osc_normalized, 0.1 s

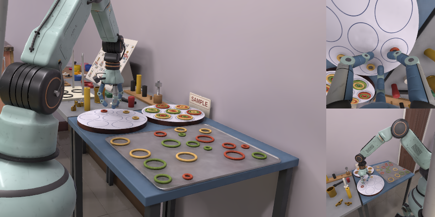R 395 332 64, 0 1 -100, 27 96 0, 36, tips 0 -26 147, 23 13 147, -22 13 147. Base. Camera -294 -832 419, 62 74 -26, 78 -63 5

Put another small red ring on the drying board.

[0.060, -0.141, 0.006, 0.003, 0.000, -0.066, 0.49, 0.000, 0.000, 0.000, 0.000, 0.000, 0.000, 0.000, 0.000, 0.000, 0.000, 0.000, 0.000]
